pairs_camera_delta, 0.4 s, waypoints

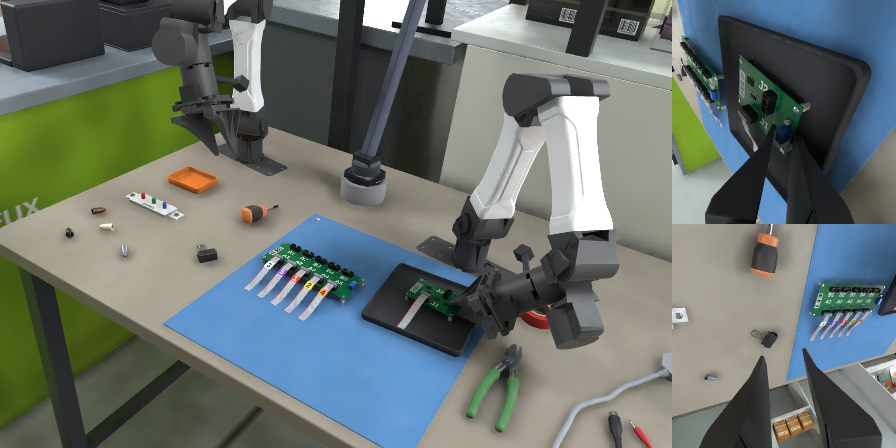R -203 -139 1060, 17 97 18, 95 -11 -30, 34. L 202 136 958, -78 39 49, 49 87 8, 18. Camera 622, 9 -85 -52

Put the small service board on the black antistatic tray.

L: position x=+6 y=+1 z=-1 rotation rx=-0.3 ry=-0.1 rz=-0.3 grip=+1
